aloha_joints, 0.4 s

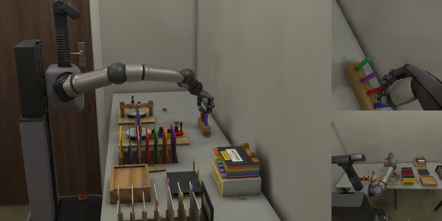R joints 116 32 44 51 133 44 170, 686 -242 98, 0 1 -100, 97 25 0, 15, tips 12 24 105, 20 51 106, 6 52 105, -8 34 55. Torso joints 600. Base. Camera 290 -1940 655, 12 95 -30, 99 -13 -1
[2.023, 0.564, 0.765, 0.898, 2.324, 0.775, 2.966, 0.18, 0.012, 0.024, 0.105, 0.020, 0.051, 0.106, 0.006, 0.052, 0.105, -0.008, 0.034, 0.055, 0.600, 0.000, 0.000, 0.000]

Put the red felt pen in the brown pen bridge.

[2.017, 0.568, 0.763, 0.908, 2.322, 0.761, 2.968, 0.00, 0.012, 0.031, 0.105, 0.020, 0.043, 0.106, 0.006, 0.044, 0.105, -0.008, 0.034, 0.055, 0.600, 0.000, 0.000, 0.000]
